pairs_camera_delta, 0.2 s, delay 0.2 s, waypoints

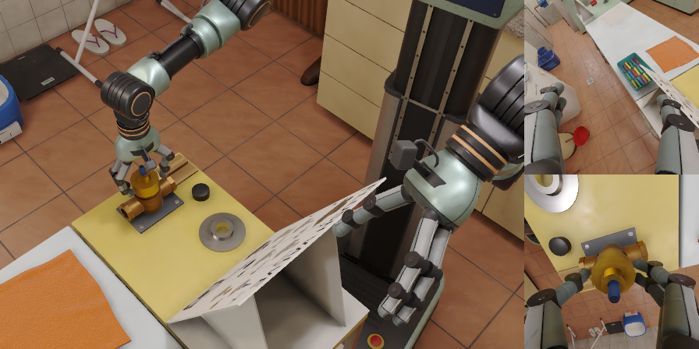R -242 11 1220, -1 64 76, -85 39 -34, 61, tips 0 -40 145, 12 38 146, -12 38 147. L 116 98 641, -64 74 23, -25 -48 84, 126, tips 0 75 145, 12 -74 147, -12 -74 147. Base. Camera 1036, 1 -64 -77

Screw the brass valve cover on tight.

R: position x=-1 y=-1 z=+0 rotation rx=+0.7 ry=-32.9 rz=-39.2 grip=+1 thumb thumb_x=+0 thumb_y=+0 thumb_z=+0 index index_x=+0 index_y=+0 index_z=+0 middle middle_x=+0 middle_y=+0 middle_z=+0 | L: position x=+0 y=+0 z=+0 rotation rx=+0.5 ry=+0.1 rz=+0.1 | base forward=+0 left=+0 turn_left=+0.0
